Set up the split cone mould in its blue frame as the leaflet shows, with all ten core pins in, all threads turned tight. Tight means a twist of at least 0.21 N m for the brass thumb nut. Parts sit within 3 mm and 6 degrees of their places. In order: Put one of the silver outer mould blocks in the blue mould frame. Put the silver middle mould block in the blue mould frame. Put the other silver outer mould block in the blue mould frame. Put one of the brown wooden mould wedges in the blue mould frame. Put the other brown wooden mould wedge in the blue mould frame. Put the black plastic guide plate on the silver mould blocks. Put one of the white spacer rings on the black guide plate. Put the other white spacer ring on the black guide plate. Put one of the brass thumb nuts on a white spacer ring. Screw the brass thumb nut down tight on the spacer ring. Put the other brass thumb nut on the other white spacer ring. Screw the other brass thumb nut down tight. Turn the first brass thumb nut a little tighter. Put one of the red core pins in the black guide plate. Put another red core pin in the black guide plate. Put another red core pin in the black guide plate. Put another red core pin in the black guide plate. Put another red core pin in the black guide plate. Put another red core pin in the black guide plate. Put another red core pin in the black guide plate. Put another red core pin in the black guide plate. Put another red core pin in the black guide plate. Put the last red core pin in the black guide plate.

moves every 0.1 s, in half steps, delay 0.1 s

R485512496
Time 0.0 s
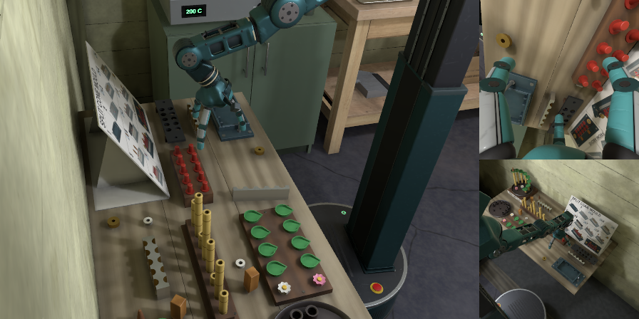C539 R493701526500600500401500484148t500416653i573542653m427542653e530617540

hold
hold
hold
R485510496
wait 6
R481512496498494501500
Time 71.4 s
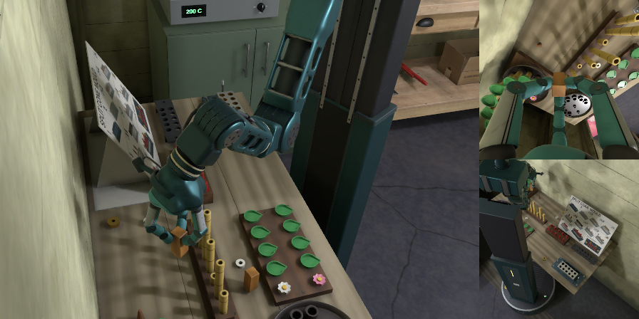C539 R483666404500600500593501537021t500480652i516509652m484509652e529647458

R509474591500536500500t500511495i488491493m511492494
R510494595500536500500i488491493m511492494
R510508598500538500500i488491493m511492494
R510516598501538502500i488491493m511492494
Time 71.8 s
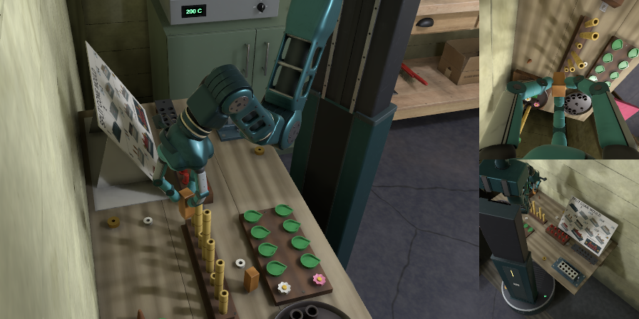C539 R485663424499600498600501510021t500480652i516509652m484509652e531652467

R510522595501538502500i488491493m510492494
R510524595500536500500i488490493m510492494
R510522595500536500500i488490493m510492494
R510522595501536502500i488490493m510492495
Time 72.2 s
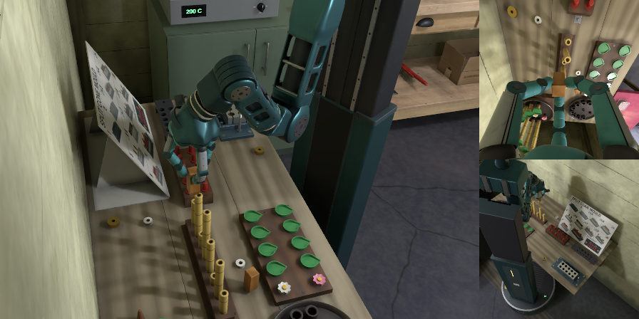C539 R487668445498600498598501482021t500480652i516509652m484509652e538656480

R510524595503536501500i488490493m510492495
R510524595502536499500i488490493m510492495
R511522592502536499500i488490493m510492494
R511522592503536501500i488490493m510492494
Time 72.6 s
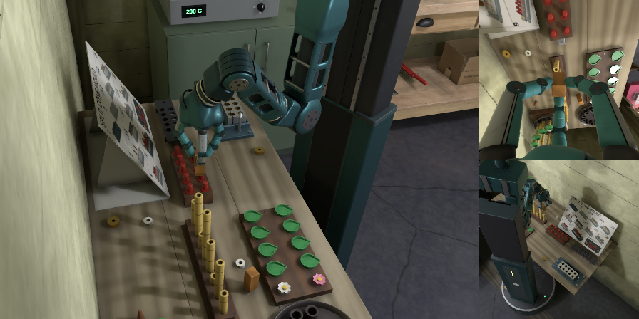C539 R488672465498600499589501455021t500480652i516509652m484509652e547657491

R509522594503536501500i488490493m510492494
R509522594502538499500i489490493m510492495
R512522594503538498500i489490493m510492495
R511522592503536498500i489490493m510492495
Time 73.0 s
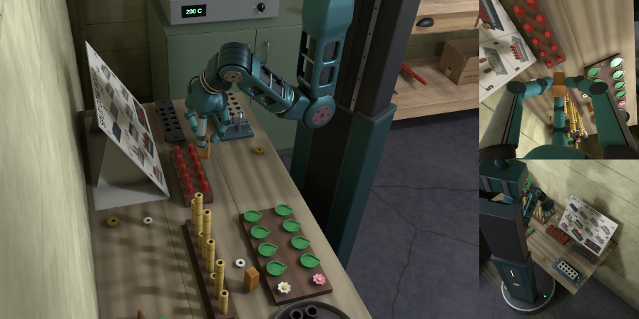C539 R491677486499600500573501432021t500480652i516509652m484509652e556657495

R509522594503534498500i489490493m510492494
R507524595503536498500i489489493m510492494
R508524596503536498500i489489493m510492494
R510522595502536499500i489489494m510492495
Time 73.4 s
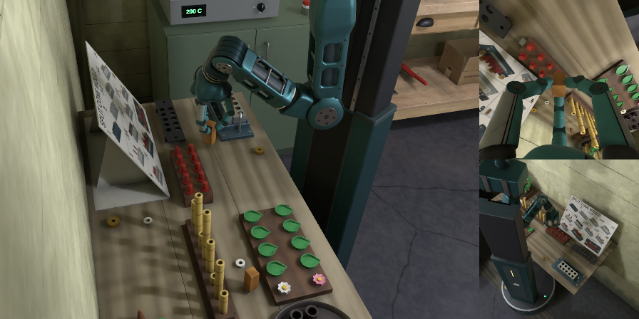C539 R492682506501600501552500414021t500480652i516509652m485509652e560657493

R508522596502536499500i489489494m509492495
R507522595503536501500i489489494m509492495
R508522596503536501500i489489493m509492495
R508522596503536501500t500512495i489489493m509492495
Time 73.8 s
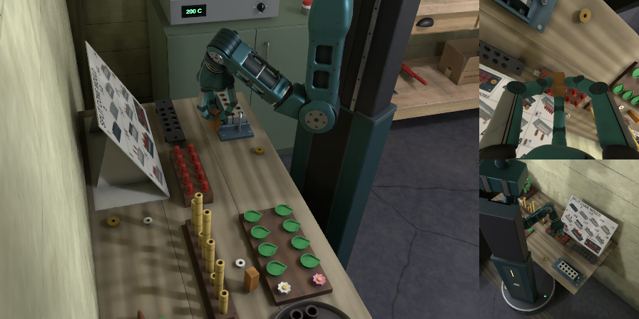C539 R495686526501600501526500403021t500480652i516509652m484509652e556657490

R507522595504536499500i489489493m509492495
R507522595504536499500i489489493m509492495
R508522599503534501500i489489493m509492495
R507522602502530499500i489489493m509492495
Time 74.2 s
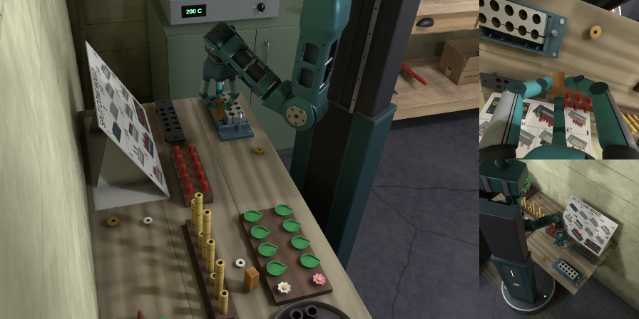C539 R497691547502600501498502400021t500480652i516509652m484509652e547657494

R507522595502526499500i489489493m509492495
R504522580503520501500t500512494i489489493m509492495
R503526554503514501500i489489493m509492495
R502528528503508501500i489489493m509492495
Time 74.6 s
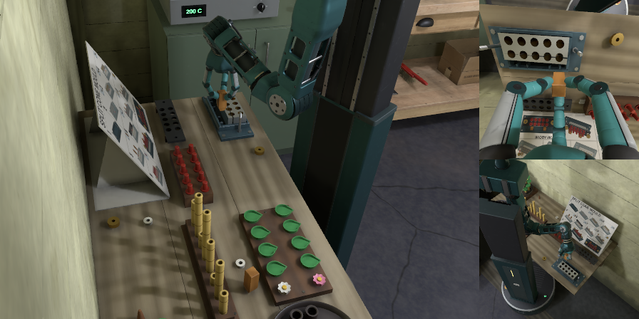C539 R498696564502600501482502402021t500480652i516509652m484509652e540657502

R501522512503504501500t500511495i489489493m509492495
R501512504500502500500i489489493m509492495
Ri489489493m509492495
R501502502500500500500i489489493m509492495
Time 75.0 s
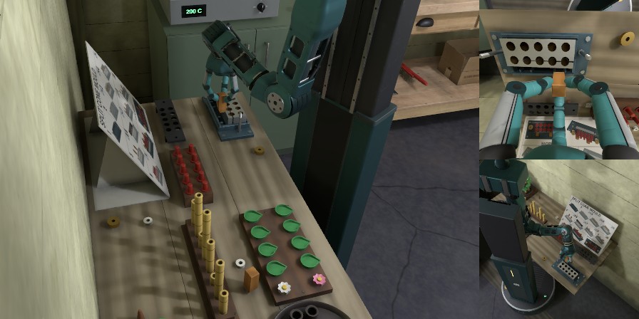C539 R498699565502600502480502402021t500480652i516509652m484509652e540656502

Ri489489493m508492495
R503504501i489489493m508492495
R500510500497500499500i489488493m508492495
R500518500i489488493m508492495
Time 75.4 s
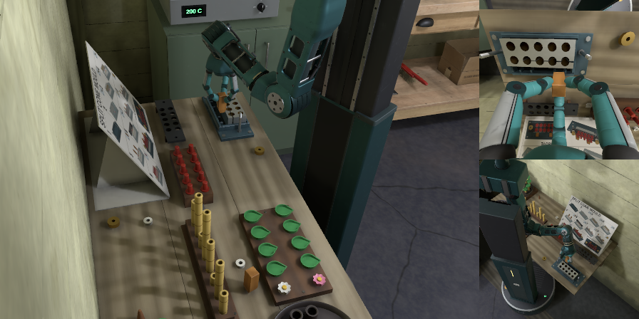C539 R498700565502600501480502402021t500480652i516509652m484509652e540656503

R501524502i489488493m508492495
R504530502i489488493m508492495
R505530504i489488493m508492496
R505530504i489488493m508492496
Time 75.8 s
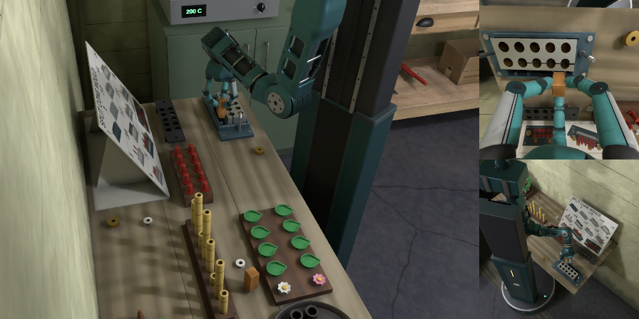C539 R498705565503600501480501402021t500480652i516509652m484509652e540657502

R507528503i489488493m508492496
R506524501i489488493m508492495
R504518502i489488493m508492495
R502510503i489488493m508492495
